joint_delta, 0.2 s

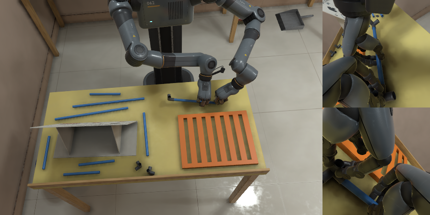R joints 74 5 -98 88 40 -90 111, 460 152 808, -3 -18 -98, 100 -9 -1, 7, tips 17 33 123, 24 57 125, 6 56 124, -14 43 56. L joints 5 57 -17 114 82 -67 -51, 467 250 814, 3 1 -100, -24 97 1, 7, tips 17 -34 123, 24 -57 125, 6 -58 125, -14 -43 57. Torso joints 652. Base. Camera 1200 -51 2051, -51 -1 -86, 8 99 -6

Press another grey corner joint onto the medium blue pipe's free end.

R486524491522468541534493t502518493i499490496m500491496r500500500 L501498497496499500498493t502480493i499511496m500509496r500500500 B500500500
